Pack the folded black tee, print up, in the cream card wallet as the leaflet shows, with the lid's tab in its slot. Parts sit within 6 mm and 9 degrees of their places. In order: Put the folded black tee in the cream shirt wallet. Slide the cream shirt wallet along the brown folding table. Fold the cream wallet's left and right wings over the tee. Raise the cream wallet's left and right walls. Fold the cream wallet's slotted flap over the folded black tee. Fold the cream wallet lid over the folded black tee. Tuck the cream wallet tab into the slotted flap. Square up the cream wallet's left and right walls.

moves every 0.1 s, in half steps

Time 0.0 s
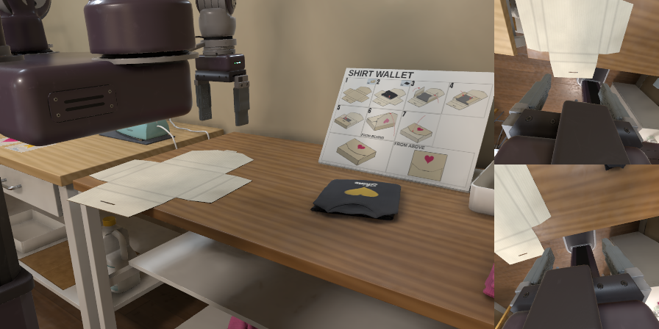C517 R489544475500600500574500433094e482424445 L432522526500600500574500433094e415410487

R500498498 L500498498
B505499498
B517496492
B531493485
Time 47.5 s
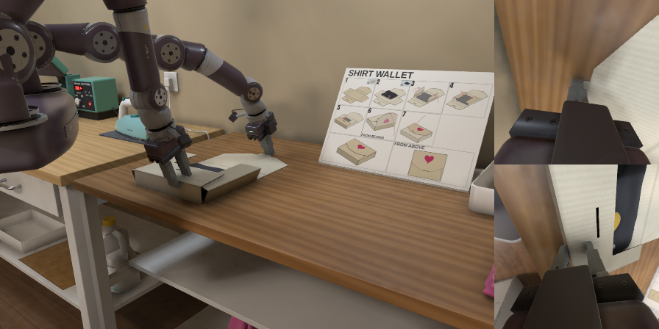C517 R459587513518594530557465575037e438467478 L517596598524592530442538428000e449512550

hold
L492496491
L492494491
L494490493
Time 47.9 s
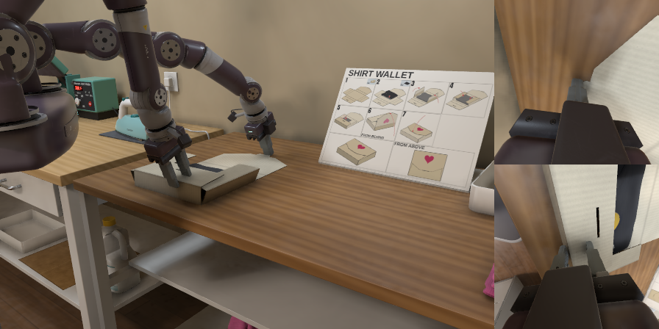C517 R459587513518594530557466575037e438467478 L517596597524592530442538428000e449510550

L495488495
L494488493500500500500
L490490490504500499500
L489492486505500497500
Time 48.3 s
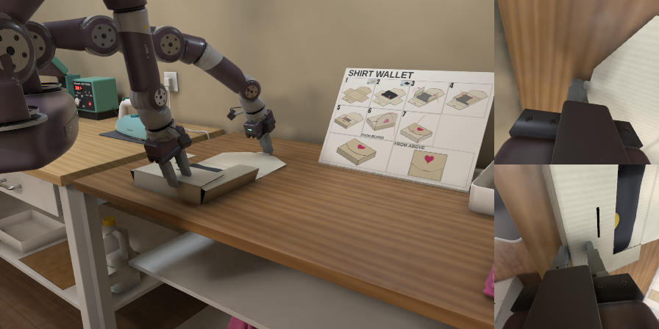C517 R459587512518594529557466575037e438467478 L516594596525592531442540429000e449506550

L486494482505500495500
L486498480505500495500
L484502481505500497500
L486506482504500497500
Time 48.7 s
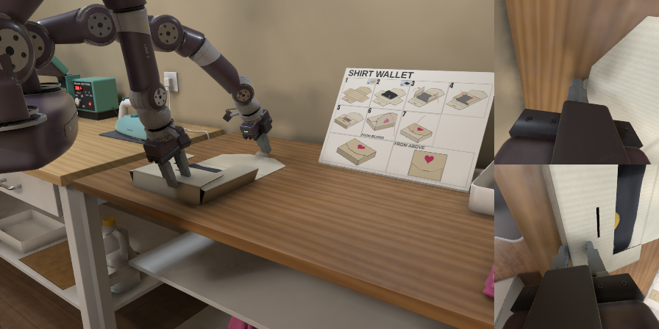C517 R458587512517594529557466575037e438467478 L515593594529588536444547431000e449499548

L489512486
L495506495496500503500
L503500505493500507500
L515498522491500508500
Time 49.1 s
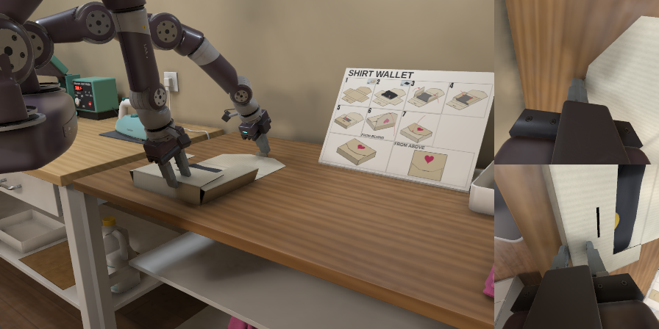C517 R459587512518594529557466575037e438467478 L514593594528589536444546431000e449500548

L522498528491500506500
L516496517
hold
hold
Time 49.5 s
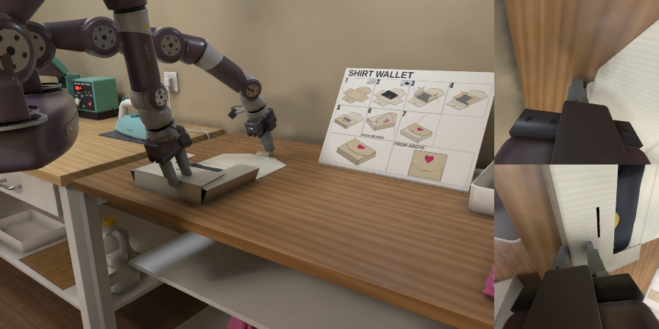C517 R459587513518594530557466575037e438467478 L518593598526591532442541429000e449507550

L498496498
hold
L495500497500500502500
L492504489498500502500
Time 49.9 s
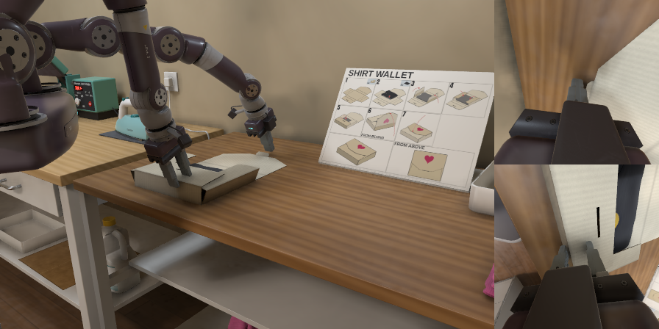C517 R459587513518594530557465575037e438467478 L517593598526591532442541429000e449507550

L489504486496500503500
L489498486
L489494488500500500500
L489494486504500497500
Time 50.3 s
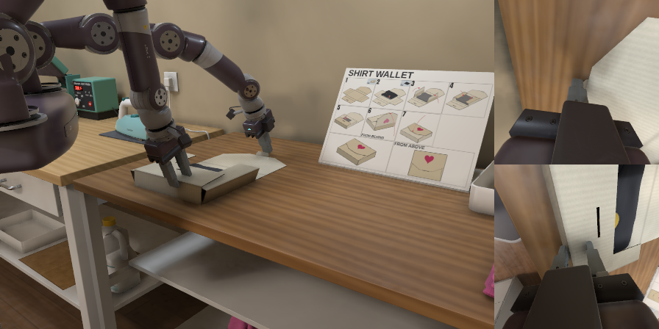C517 R459587513518594530557465575037e438467478 L516593596525592531442540429000e449504550

L487498486505500497500
L487500484505500497500
L487504486505498497500
L489508486505500495500
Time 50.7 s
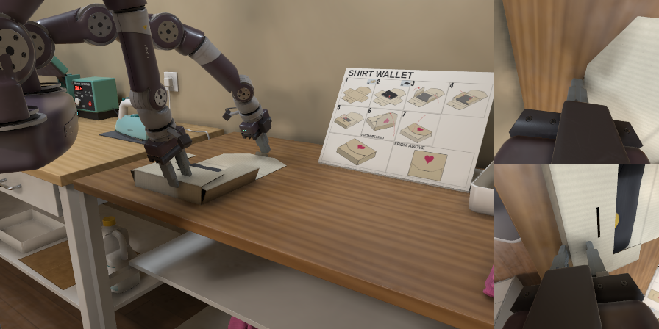C517 R459587513518594530557465575037e438467478 L514593594528589535444545431000e449499548

L492508489503500495500
L494504493
L498498500500500502500
L504488507497500505500
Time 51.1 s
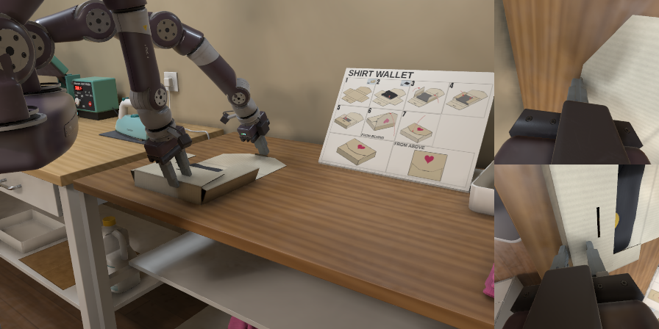C517 R459587513518594530557465575037e438467478 L513594593530588536444547431000e449498547

L511486516493500507500
L522492526493500506500
L521500522495500503500
L510500510
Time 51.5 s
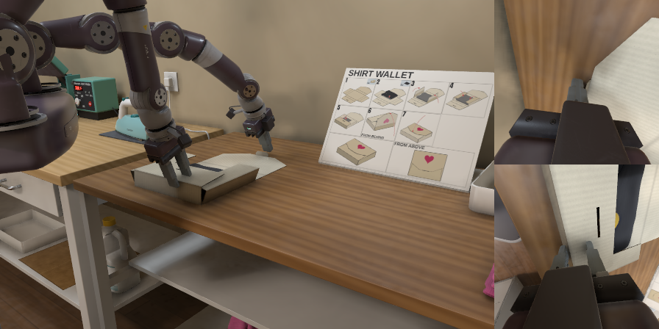C517 R459587513518594530557465575037e438467478 L517593597526591532442541429000e449505550

L502496502500500500500
hold
hold
hold
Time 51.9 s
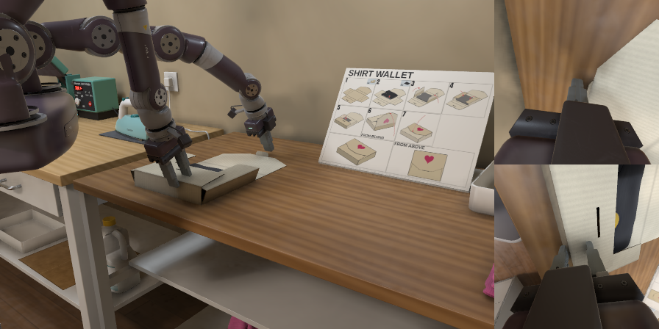C517 R459587513518594530557465575037e438467478 L517593598525591532442541429000e449506550

L497510496498500500500
L495522495498500502500
L489518488496500503500
L485506478
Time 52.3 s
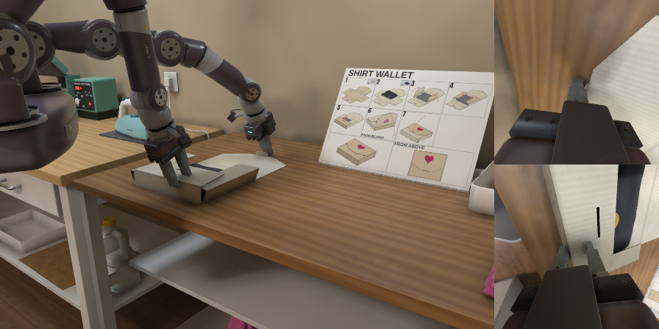C517 R459587513518594530557466575037e438467478 L516596596524592530442538428000e449509550

L483500477498500500500
L483498479
L489488488
L494474491498500502500
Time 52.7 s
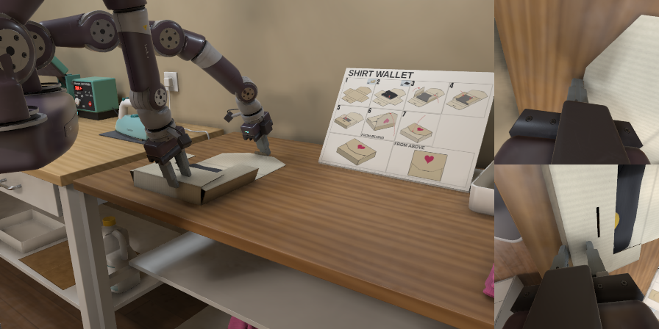C517 R459587512518594529557466575037e438467478 L514595594524592530442538428000e449503549

L492450489497500505500
L489430486493500506500
L483416477493500506500
L476414470495500505500
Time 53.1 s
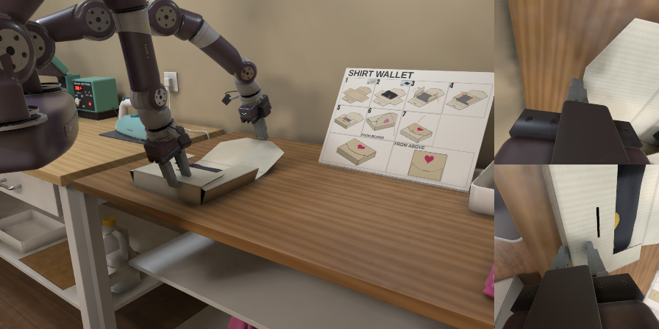C517 R459587512518594529557466575037e438467478 L512580591522594526441534427000e448490549

L470420461495500507500
L464430454491500508500
L459442449491500508500
L454454446491500508500
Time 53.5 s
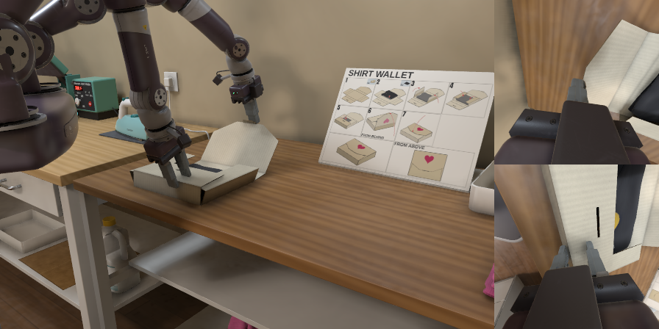C517 R459587512518594529557466575037e438467478 L505566582519596523440529426000e444472545

L451470439490500510500
L451484439488500511500
L465494458491500508500
hold
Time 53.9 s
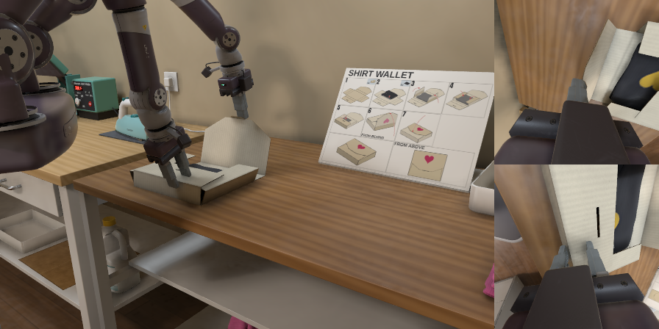C517 R459587512518594529557466575037e438467478 L497561573515597517439523424000e440462540

hold
hold
L478506474488500511500
L457502450478500521500
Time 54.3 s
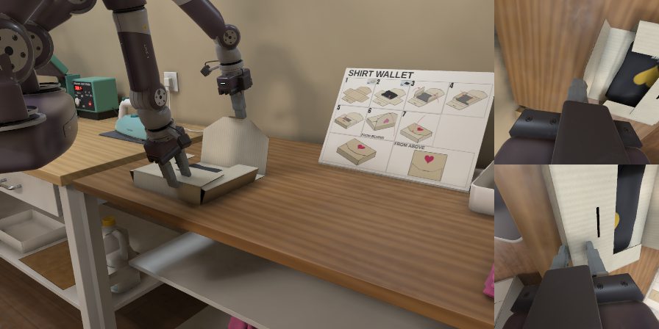C517 R459587512518594529557466575037e438467478 L495561570511599512438516423000e440462540

L448508437471500526500
L449516439471500526500
L454524446470500524500
L460532455472500522500
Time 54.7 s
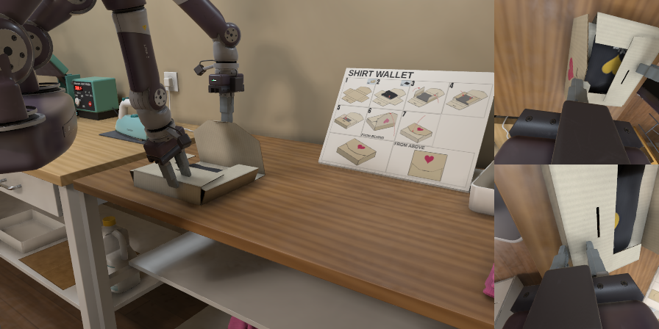C517 R459587512518594530557466575037e438467478 L485563558493599492438489423000e440461540

L470534463477500519500
L476524472486500513500
L484512483493500506500
L492504491
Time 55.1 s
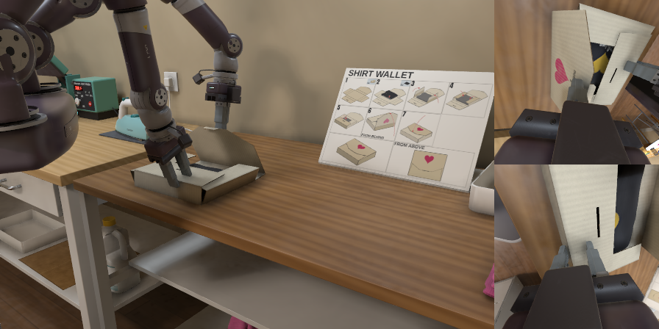C517 R459587513518594530557466575037e438467478 L481567553486598483439478424000e442466541

hold
hold
L511526512507500494500
L522556526514500489500
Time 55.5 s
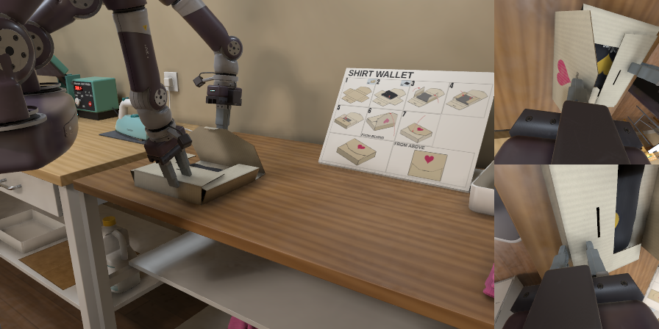C517 R459587513518594530557465575037e438467478 L483571555488598486438481424000e443467541

L527576533
L527580533505500495500
L525580534
L525574532
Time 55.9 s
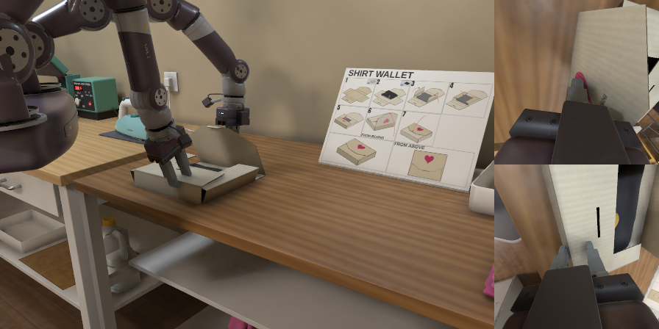C517 R459587513518594530557465575036e438467478 L489587563491599489438485423000e447482545

L524562530504500497500
L522548526505500497500
L511532514505500495500
L502520502505500495500
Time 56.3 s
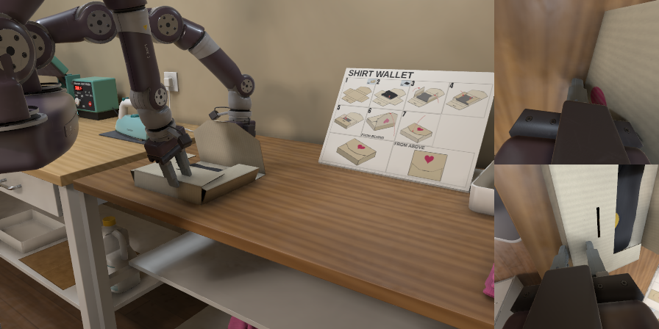C517 R459587513518594530557466575036e438467478 L492596567492599491437488423000e449495548

L494508493
L492502489
L489502488
L489500488
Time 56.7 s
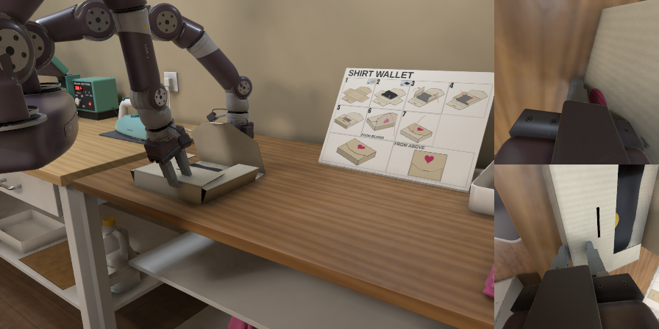C517 R459587513518594530557465575036e438467478 L491597566493599492437490423000e449493547

hold
hold
L497500495
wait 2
L496496493
L494492491
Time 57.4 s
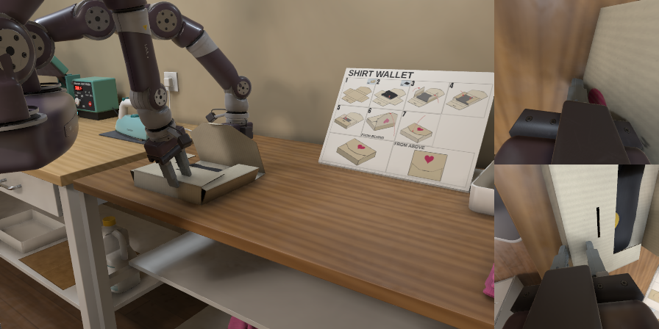C517 R459587512518594529557466575036e438467478 L491597565493599492437490423000e449492547

L494486491
L492482489
L489476488502500500500
L489472484
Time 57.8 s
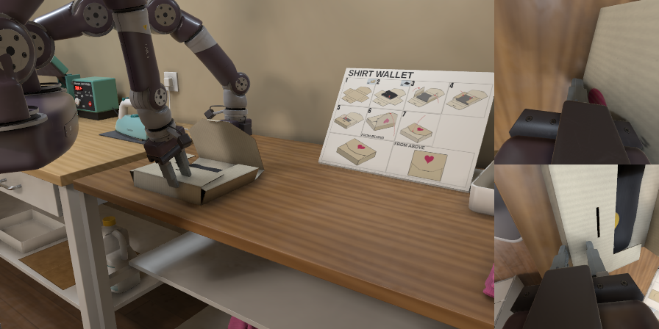C517 R459587512518594529557466575037e438467478 L490593564494600493437491422000e449488546

L486472480502502498500
L483474477504502497500
L476478472505500497500
L473482467505500497500
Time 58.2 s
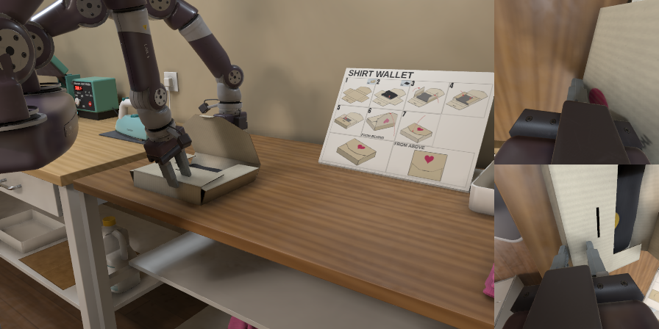C517 R459587512518594529557466575037e438467478 L487588561497600496437496422000e447479543

L470488463505500497500
L473496469505500497500
R500500500 L495500495500500502500
R498500498 L517500521495502505500
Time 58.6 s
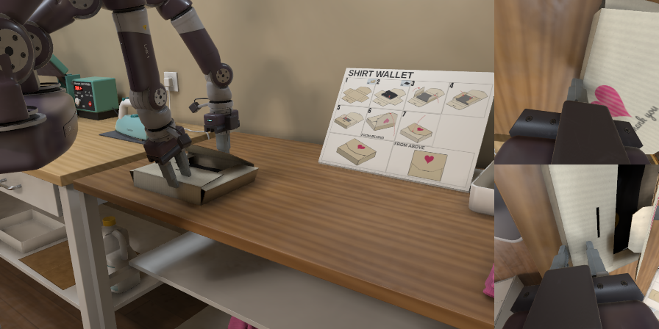C517 R459587512518594530557466575037e438467478 L483587556500600500437500422000e445474540

R497500496 L530500537491502508500
R495500495 L533496540493500506530
L527476533495500503500
L521458524496500503540
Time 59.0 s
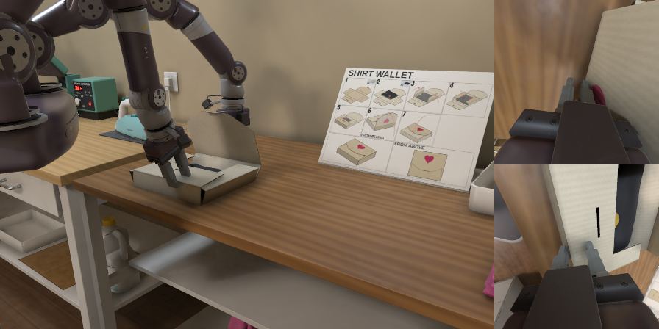C517 R459587512518594530557465575037e437467478 L490585564495600494437492423029e447481545

R497500495 L511456512496500503520
L502466502496500503530
L497472496496500503500
L496472493496500503524
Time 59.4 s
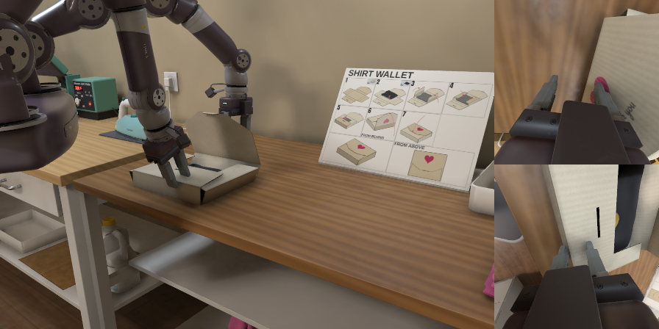C517 R458587512518594530557465575036e437467478 L491578566493599491437489423070e446479546

L483482479495500505500
L470496461491500508500
L456514446489500508500
L451524441491500508500
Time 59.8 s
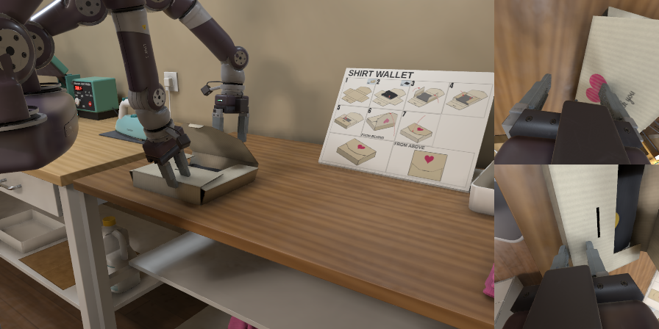C517 R458587512518594530557465575036e437467478 L486577559489598486438482424094e445475544

L454532446
L463532457
L475526468
L483516477
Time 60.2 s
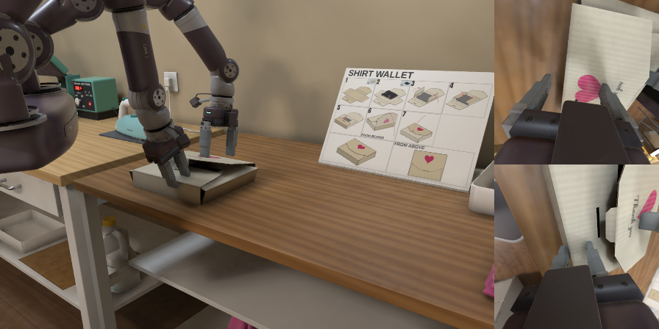C517 R458587512518594530557465575036e437467478 L478584550487598484438479424094e445474541

L491508487
hold
hold
L498498498
hold
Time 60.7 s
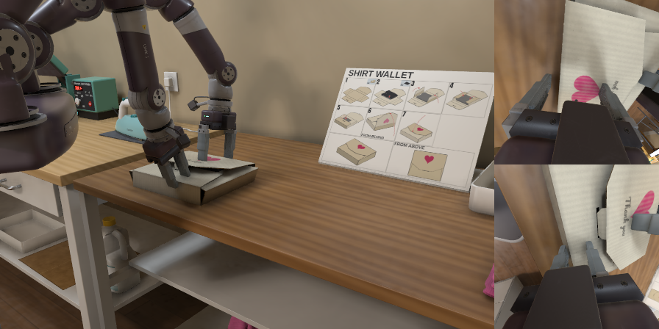C517 R458587512518594530557465575036e437467478 L477585549487598484438479424094e446475541

L500500502
L505500503
L505502503
hold
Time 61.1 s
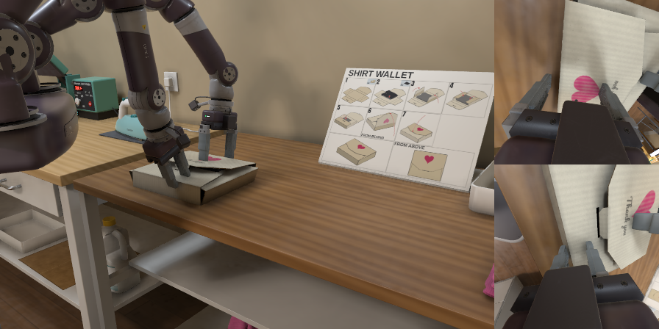C517 R458587512518594530557465575036e437467478 L478585549487598484438479424094e446475541

hold
L498500498
hold
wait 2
L499500496
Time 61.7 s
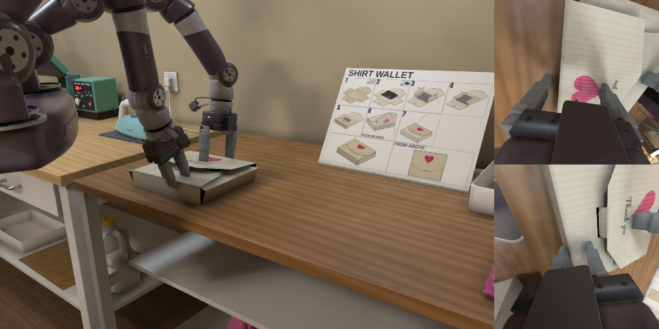C517 R458587512518594530557465575036e437467478 L478586550487598484438479424094e446476541

L497502496
L497504496
L497504495
L497504495
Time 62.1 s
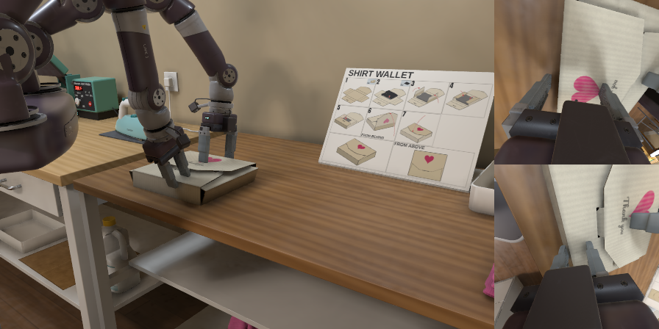C517 R458587512518594530557465575036e437467478 L478587549487598484438479424094e446476541

L497504495
L495504495
L497504495
L497504495
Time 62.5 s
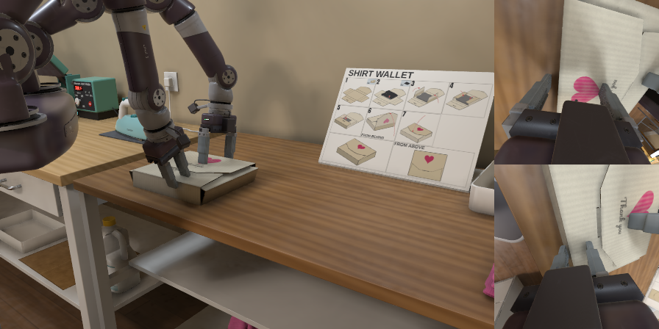C517 R458587512518594530557465575036e437467478 L477587549487598484438479424094e446476541

L497504496
hold
hold
R497488496491504508500 L500482502511500492500
R494478493483508516500 L501466506518500486500
